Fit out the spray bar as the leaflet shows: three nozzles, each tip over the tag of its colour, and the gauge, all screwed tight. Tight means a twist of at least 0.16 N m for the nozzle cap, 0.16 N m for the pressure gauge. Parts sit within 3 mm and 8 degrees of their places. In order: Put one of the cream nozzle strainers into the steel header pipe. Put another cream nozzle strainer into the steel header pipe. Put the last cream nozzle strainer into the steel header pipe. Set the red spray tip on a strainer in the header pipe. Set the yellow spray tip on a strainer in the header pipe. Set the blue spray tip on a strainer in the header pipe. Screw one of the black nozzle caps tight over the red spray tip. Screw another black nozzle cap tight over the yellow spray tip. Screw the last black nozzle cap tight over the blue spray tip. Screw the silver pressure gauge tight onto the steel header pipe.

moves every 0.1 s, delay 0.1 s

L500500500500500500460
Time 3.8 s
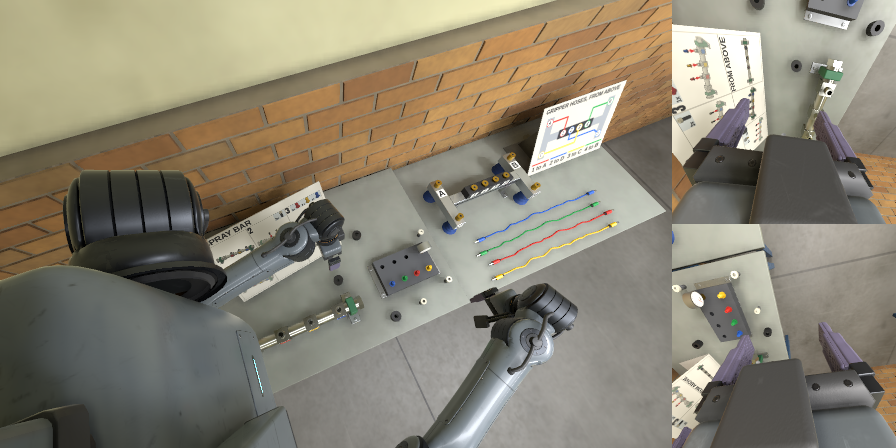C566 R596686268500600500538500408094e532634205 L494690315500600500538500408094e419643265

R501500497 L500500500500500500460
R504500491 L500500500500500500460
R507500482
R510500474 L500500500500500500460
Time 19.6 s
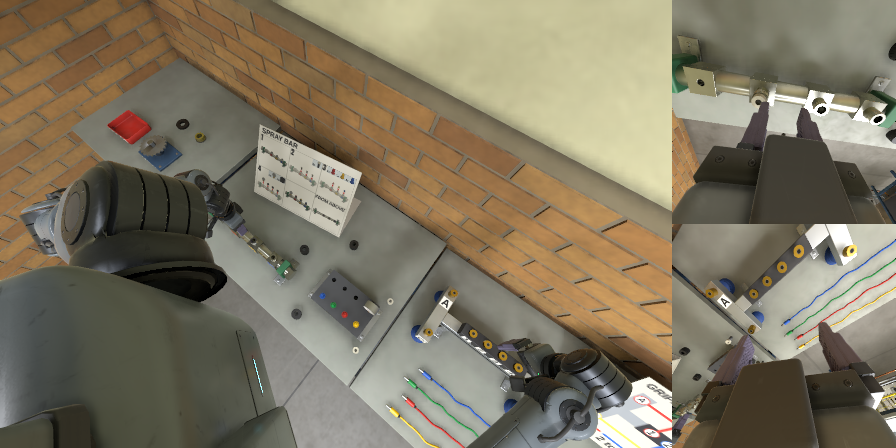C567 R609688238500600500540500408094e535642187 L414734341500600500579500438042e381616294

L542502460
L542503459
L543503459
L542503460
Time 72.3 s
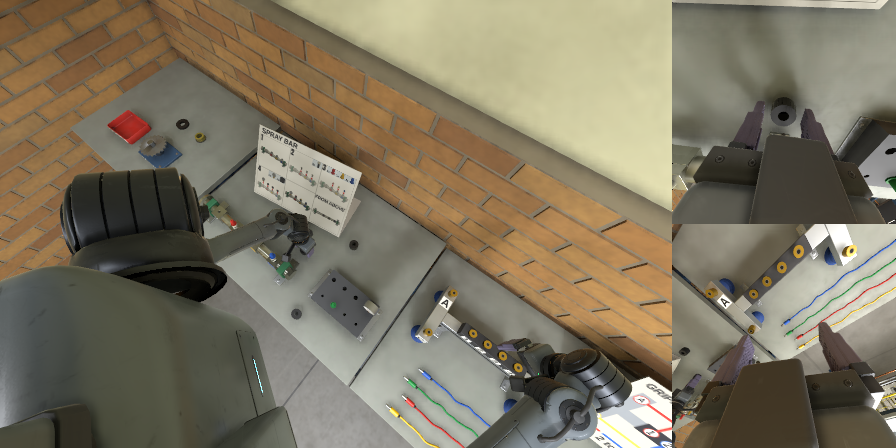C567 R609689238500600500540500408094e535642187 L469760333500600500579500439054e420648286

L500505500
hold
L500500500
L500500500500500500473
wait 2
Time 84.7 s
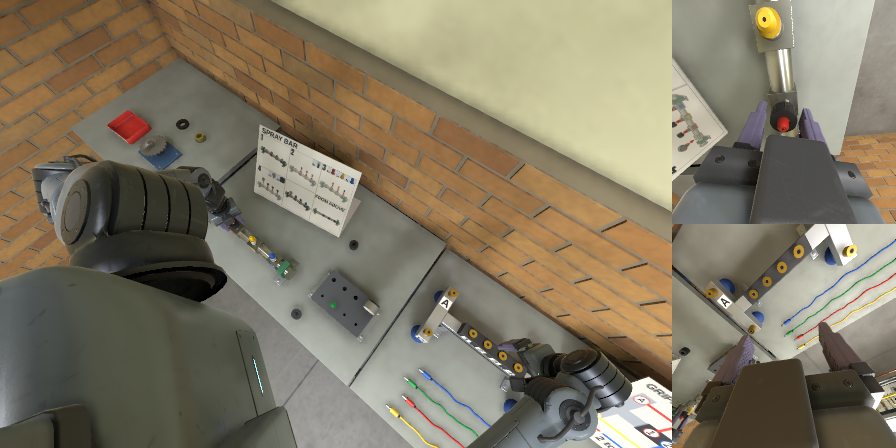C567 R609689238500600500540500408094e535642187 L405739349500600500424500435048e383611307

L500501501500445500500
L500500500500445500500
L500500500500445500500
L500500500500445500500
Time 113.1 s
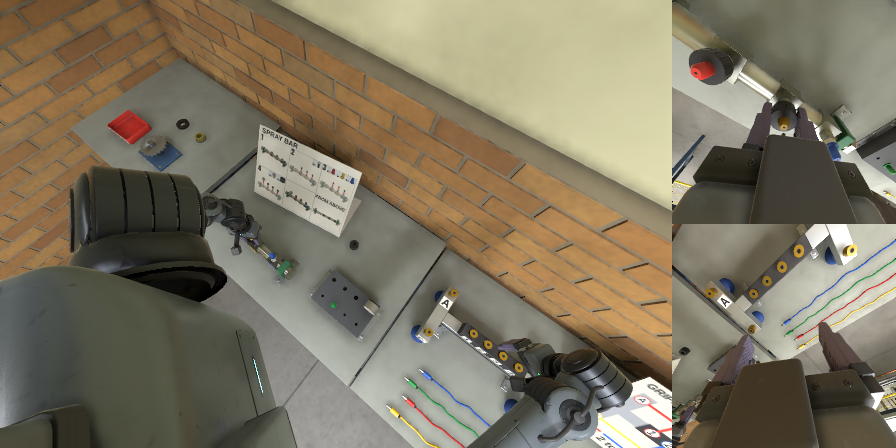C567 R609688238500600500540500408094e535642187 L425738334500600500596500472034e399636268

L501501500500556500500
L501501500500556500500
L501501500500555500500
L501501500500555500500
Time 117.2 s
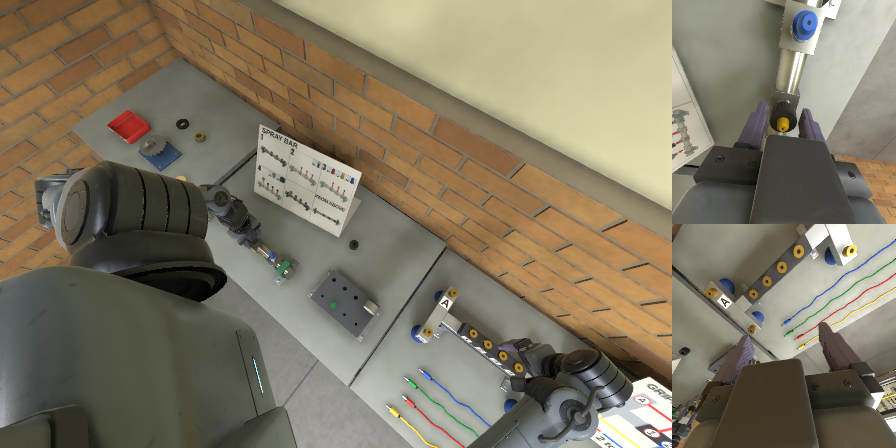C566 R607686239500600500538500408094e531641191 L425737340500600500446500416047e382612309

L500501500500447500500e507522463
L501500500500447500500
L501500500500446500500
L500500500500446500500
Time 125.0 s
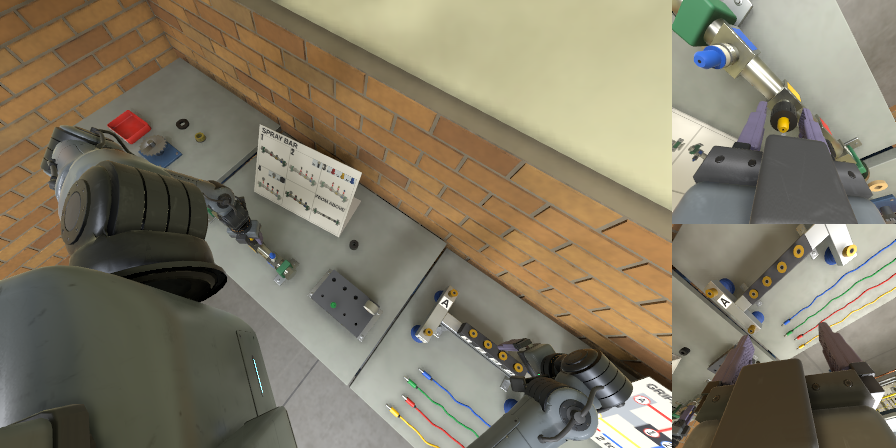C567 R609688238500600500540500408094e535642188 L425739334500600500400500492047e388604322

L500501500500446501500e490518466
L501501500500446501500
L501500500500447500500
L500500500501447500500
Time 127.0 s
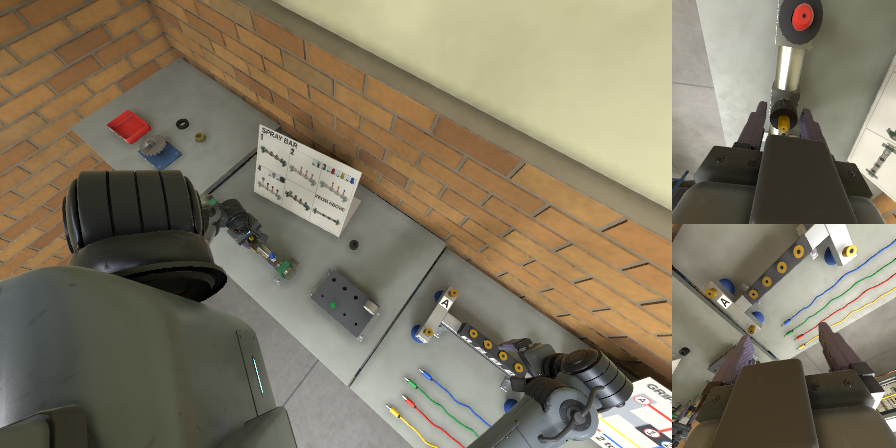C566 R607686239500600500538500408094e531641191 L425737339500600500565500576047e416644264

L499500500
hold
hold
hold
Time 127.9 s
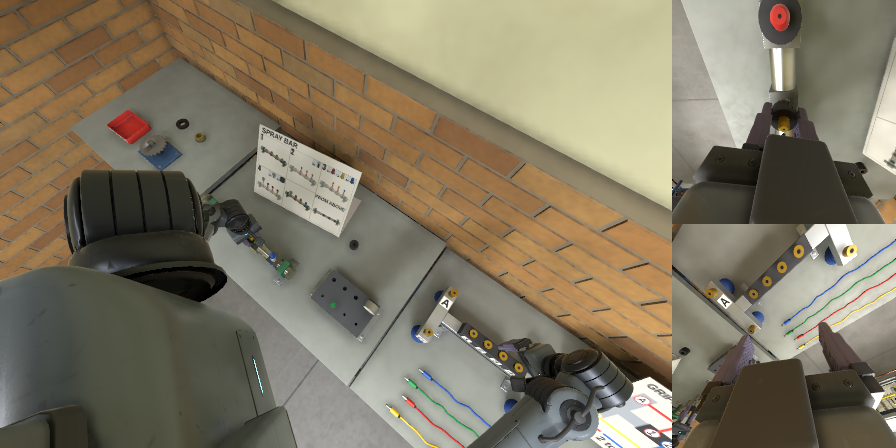C566 R607686239500600500538500408094e531641191 L425737339500600500588500547034e409641267

L501500500500553500500
L501500501500554500500
L501500501500554500500
L501500500500554500500
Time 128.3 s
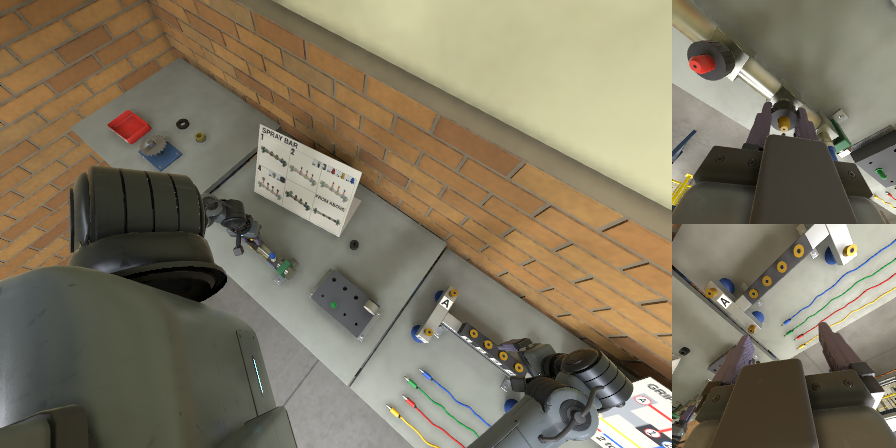C566 R607686239500600500538500408094e531641191 L425737339500600500597500477034e398635275

L501500500500554500500
L501500500500553500500
L502500500500553500500
L502500500500554500500
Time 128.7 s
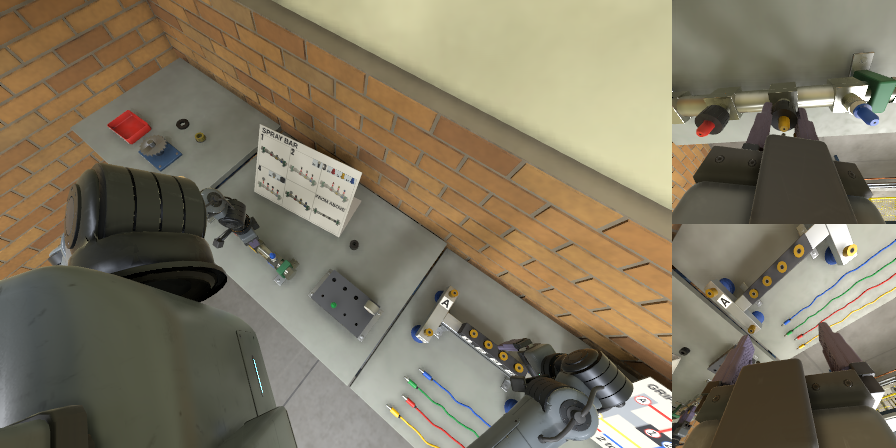C566 R607686239500600500538500408094e531641191 L425738339500600500548500412034e387625288

L502500500500554500500
L502500500500554500500
L502500499500554500500
L502500499500554500500
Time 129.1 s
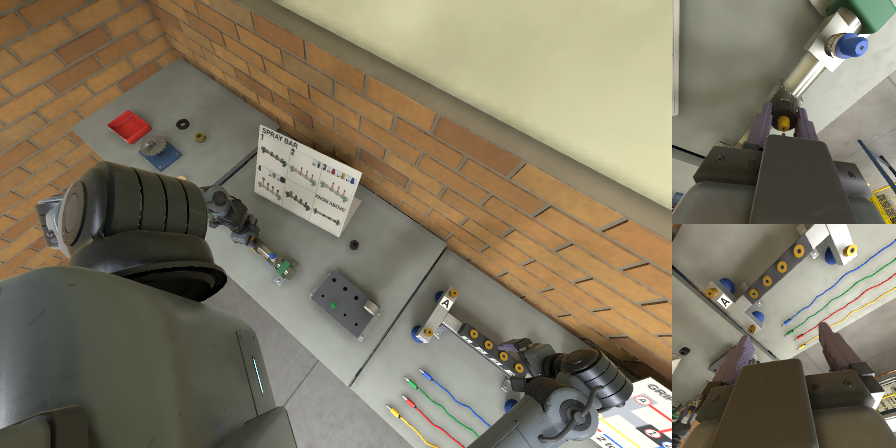C566 R607686239500600500538500408094e531641191 L425738340500600500467500406034e383616304

L502500499500554500500
L502500499500554500500
L502500499500553500500
L501500499500553500500
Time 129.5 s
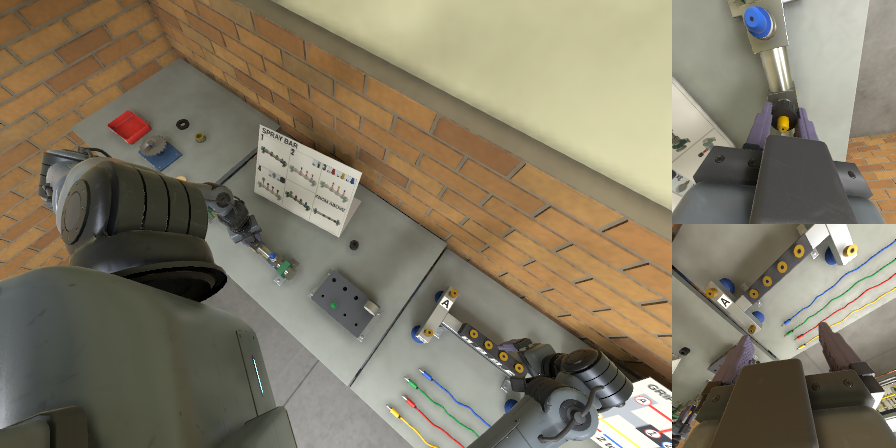C566 R607686239500600500538500408094e531641191 L425738340500600500408500462034e385607320

L501500498500554500500e513487527
L501500498500554500500
L501500498500553500500
L501500498500554500500
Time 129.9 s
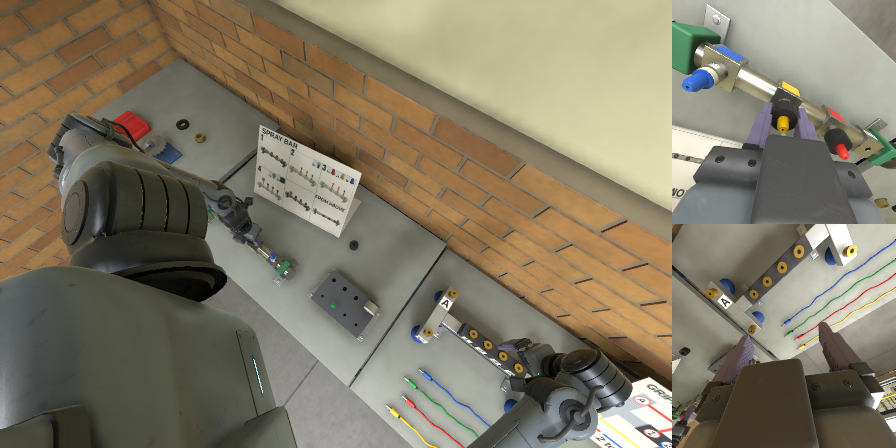C567 R609688238500600500540500408094e535642187 L425740334500600500409500541034e390603326

L500500498500554500500
L500500499500552500500e513495515
L500500499500543501500
L500500499500532501514
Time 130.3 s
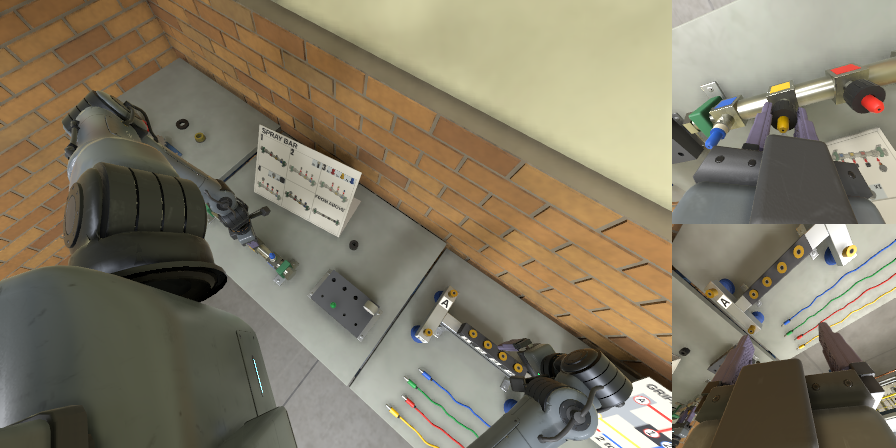C567 R609688238500600500540500408094e535642187 L425740334500600500466500594034e397599335

L500500499500518500513
hold
hold
hold
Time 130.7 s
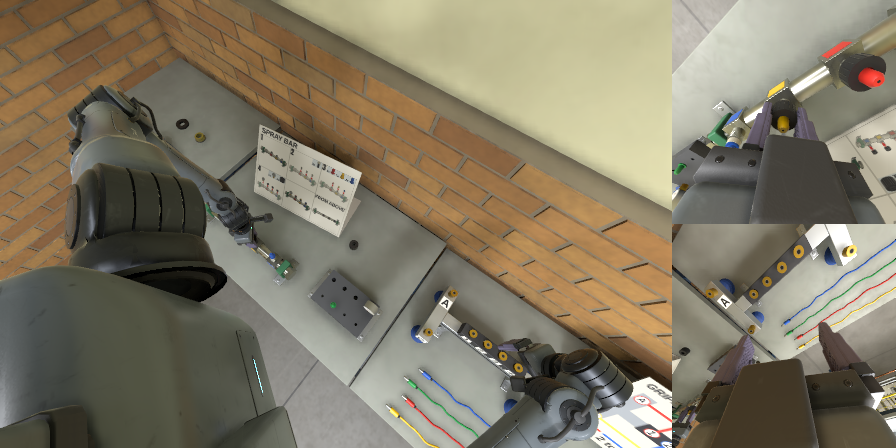C566 R607686239500600500538500408094e531641191 L425738340501600500490500600037e399596344

hold
hold
hold
L500500500500487500500
L500500500500473500500
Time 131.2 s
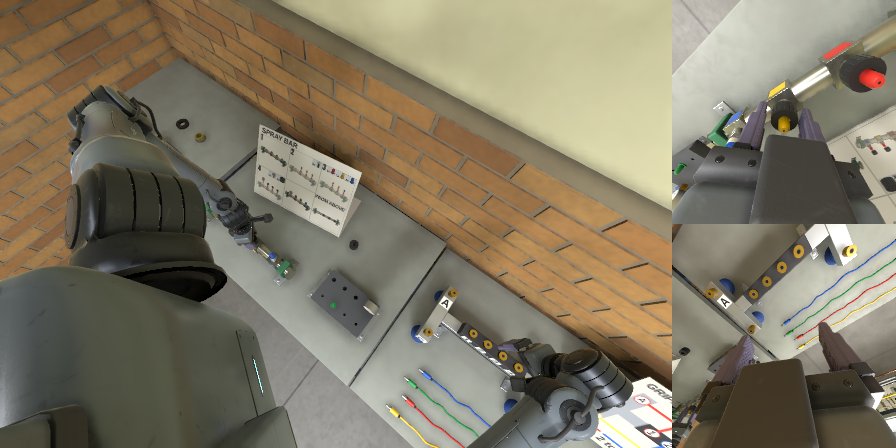C566 R607686239500600500538500408094e531641191 L425738339500600500490500599047e399596344

L500500500500460500500e489505488
L500500500500450500500
L500500500500447500500
L500500501500446500500e484509479
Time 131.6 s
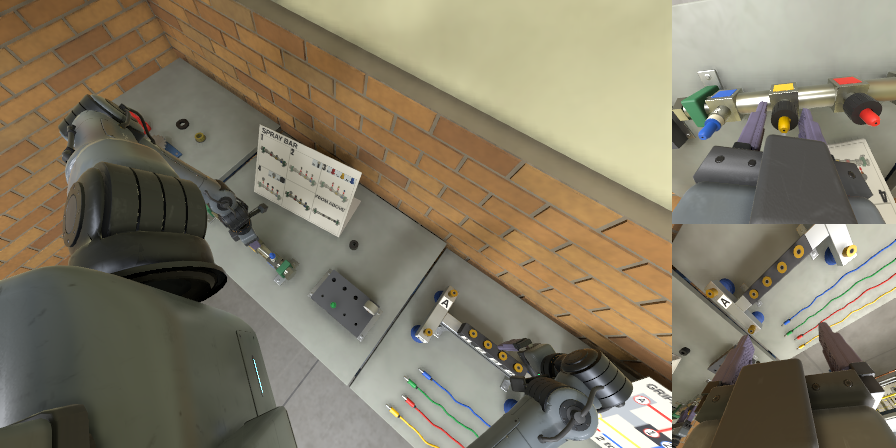C567 R609688238500600500540500408094e535642187 L425740334500600500435500576047e395600333

L500500500500446500500
L499501499500446500500
L500500500500446500500
L500500500500447500500e487516468
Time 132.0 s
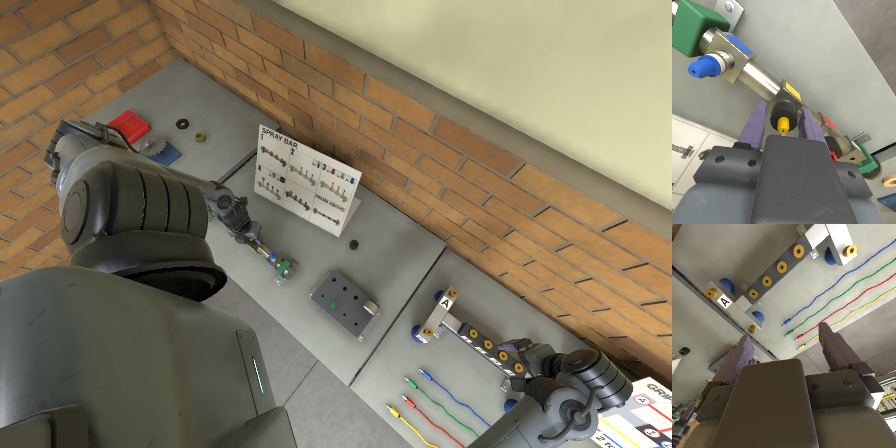C566 R607686239500600500538500408094e531641191 L425738339500600500400500494047e387604326

L500500501500447500500
L501501500500446500500
L501500500500446500500
L500500499500447500500
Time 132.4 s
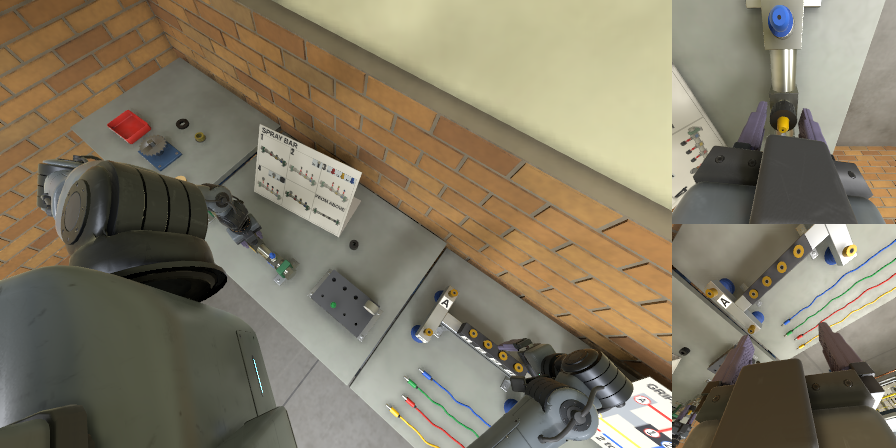C566 R607686239500600500538500408094e531641191 L425738340500600500430500429047e383610315

L500501500500446500500
L501501501500446500500
L500500500500446500500e509523464
L500500500500446500500
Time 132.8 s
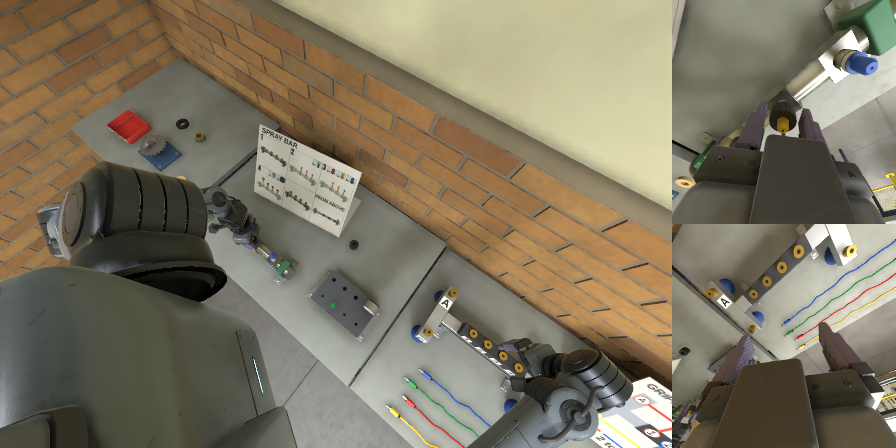C566 R607686239500600500538500408094e531641191 L425738339500600500506500400047e383618299

L500500500500446500500
L500500501500447501500
L500501500500447500500
L500501500500447500500
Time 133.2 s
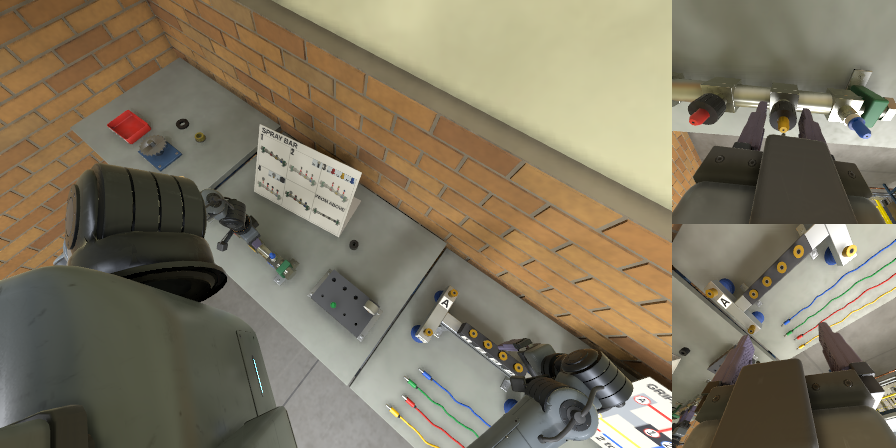C566 R607686239500600500538500408094e531641191 L425738340500600500578500438047e390628284

L500500500500446500500
L501500501500446500500
L500500500500447500500
L500500500500448501500
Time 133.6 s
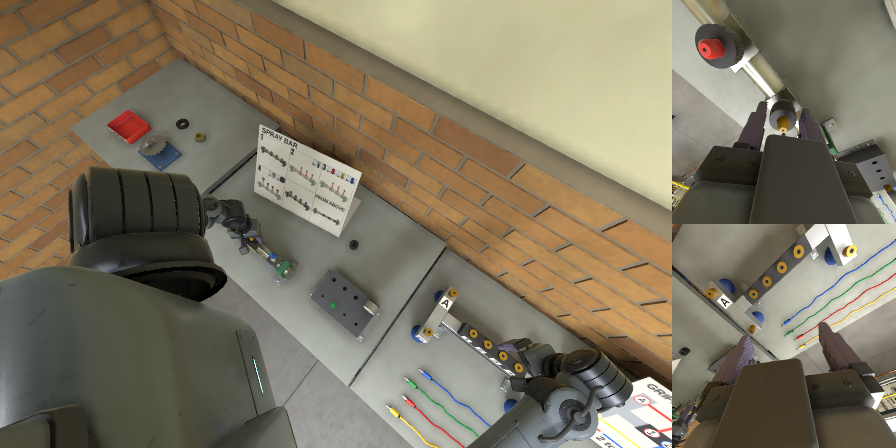C566 R607686239500600500538500408094e531641191 L425738340500600500599500516047e402637272

L500500499500457501500
L501500500500468500479
L499500501500483500500
hold
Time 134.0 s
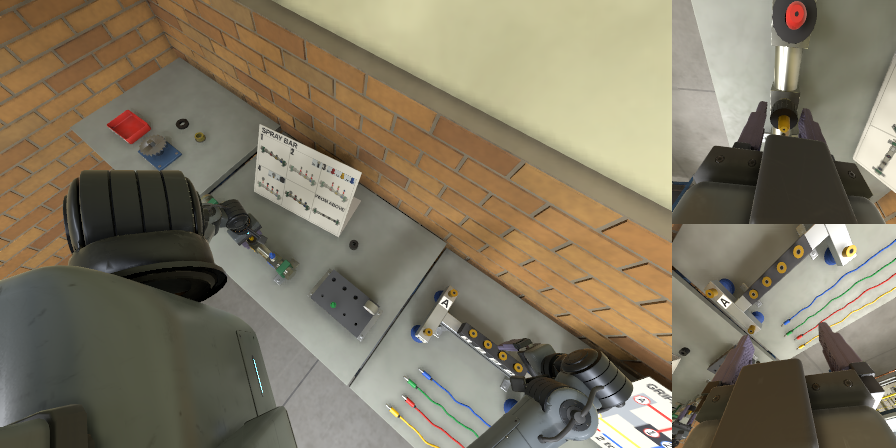C566 R607686239500600500538500408094e531641191 L425738339501600500565500576047e416644265

hold
hold
hold
hold
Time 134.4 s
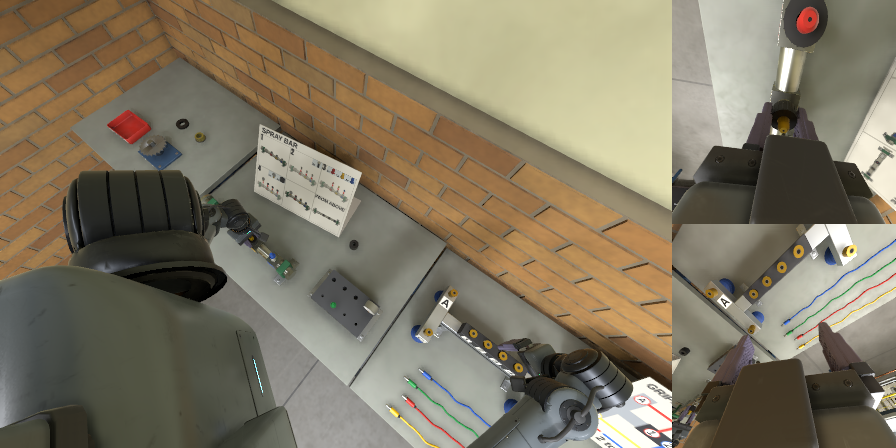C566 R607686239500600500538500408094e531641191 L425738339500600500564500577033e416643265

hold
L500500500500512500500
L500500500500527500490
L501500500500540500500
L501500500500549500500
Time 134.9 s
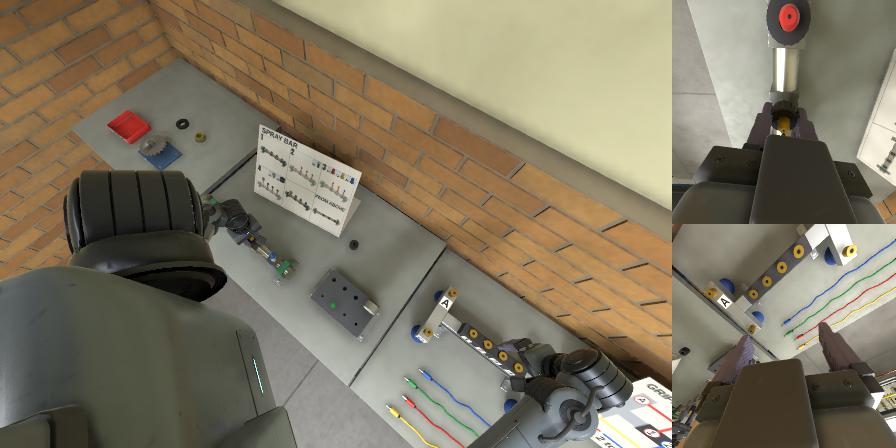C566 R607686239500600500538500408094e531641191 L425738339500600500578500562033e412642266

L501500500500552500500
L501500500500553500500
L501500500500553500500
L501500500500550500500
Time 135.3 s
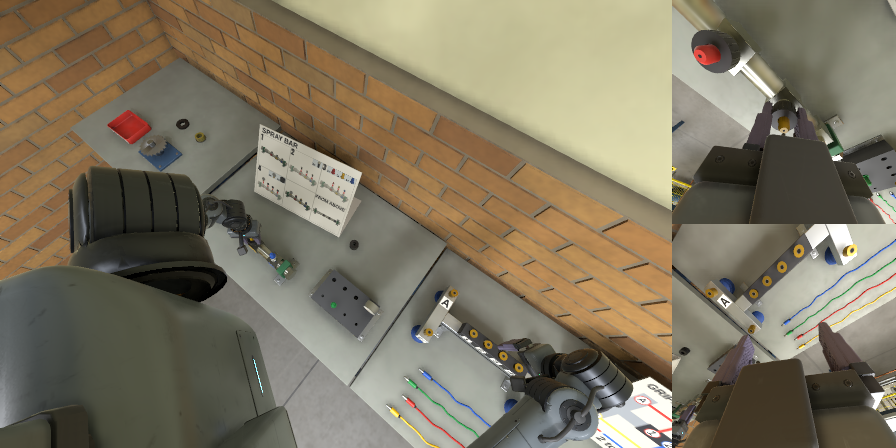C566 R607686239500600500538500408094e531641191 L425738339500600500598500478033e395632279

L501500500500537500500
L501500500500524500500
L501500500500519500500
L501500500500518500500
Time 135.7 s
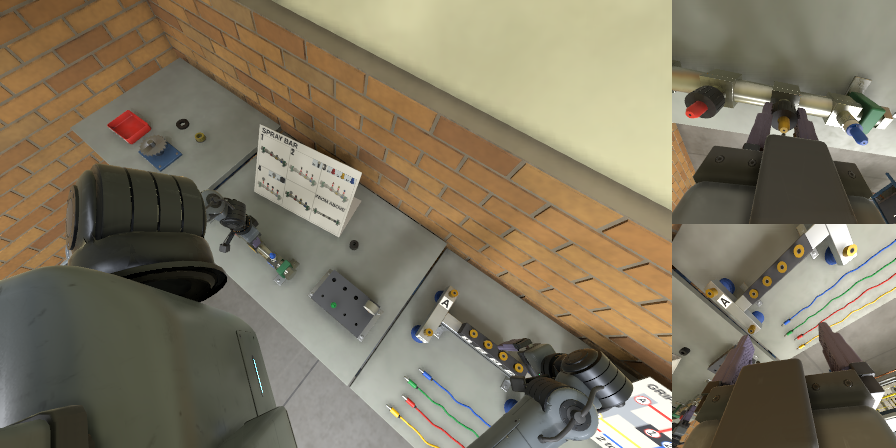C566 R607686239500600500538500408094e531641191 L425738339500600500574500432033e389627286

L501500500500517500500
L501500500500517500500
L501500500500518500500
L501500500500518500500
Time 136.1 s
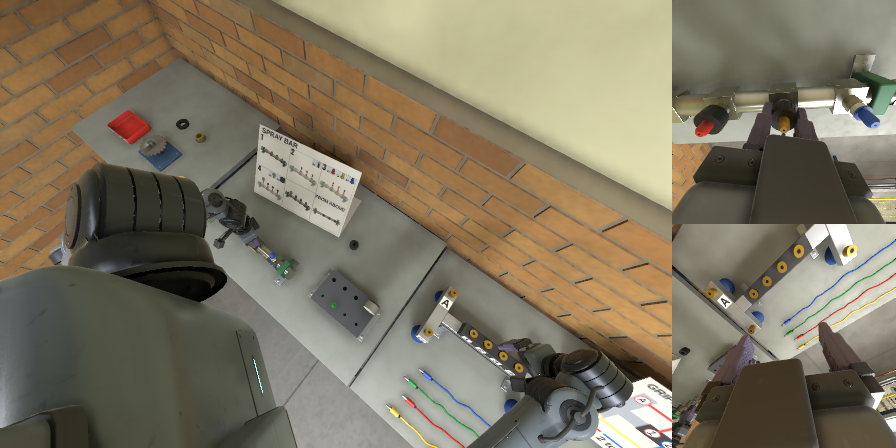C566 R607686239500600500538500408094e531641191 L425738340500600500555500417033e387625289

L501500500500517500500
L501500500500517500500
L501500499500517500500
L501500499500520500500
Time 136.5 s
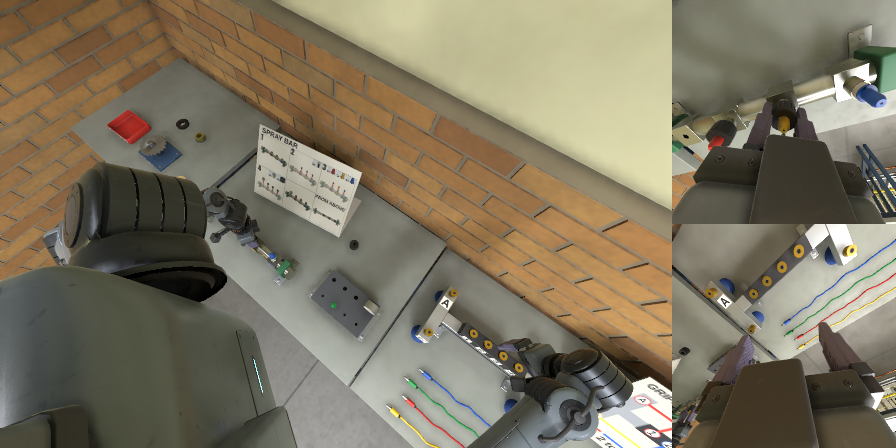C566 R607686239500600500538500408094e531641191 L425738340500600500531500405033e385622294

L502500500500533500500
L502500500500544500500
L501500499500537500500
L501500499500525500500
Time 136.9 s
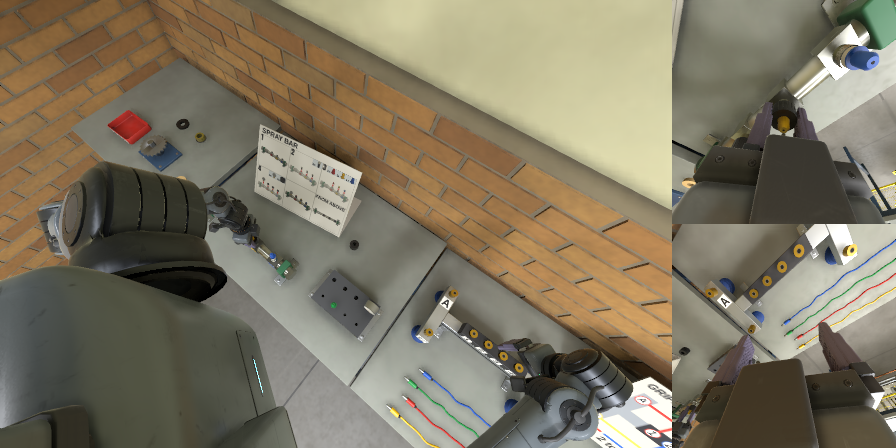C566 R607686239500600500538500408094e531641191 L425738340500600500482500402033e383616304

L501500499500519500500
L501500499499517500500
L501500499499517500500
L501500499500520500500
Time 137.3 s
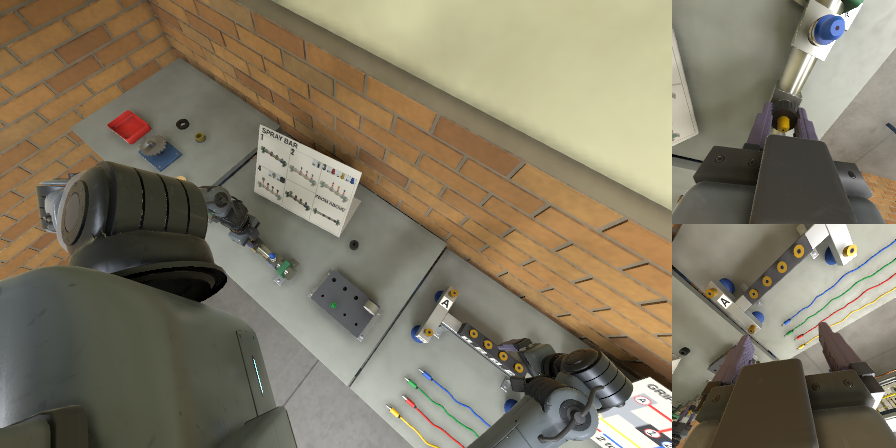C566 R607686239500600500538500408094e531641191 L425738340500600500448500415033e383611311

L501500499500533500500
L501500499499545500500
L501500499499542500500
L501500499500531500500
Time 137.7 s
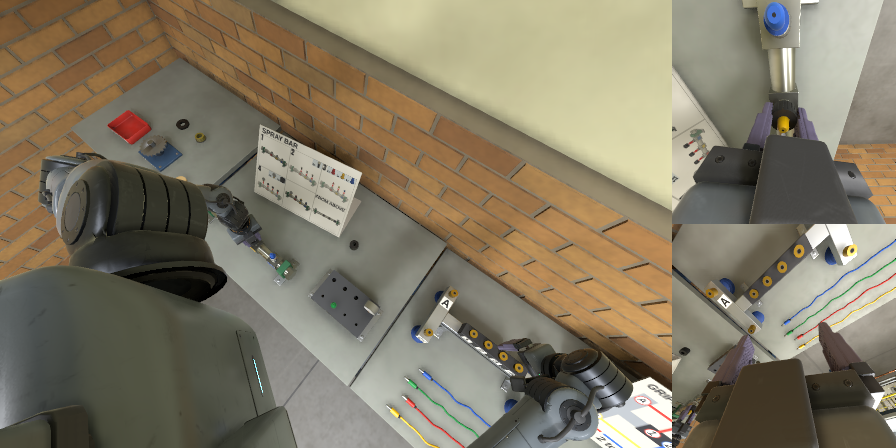C566 R607686239500600500538500408094e531641191 L425738340500600500415500447033e385607320

L501500499500517500500
hold
hold
L501500499500508500500
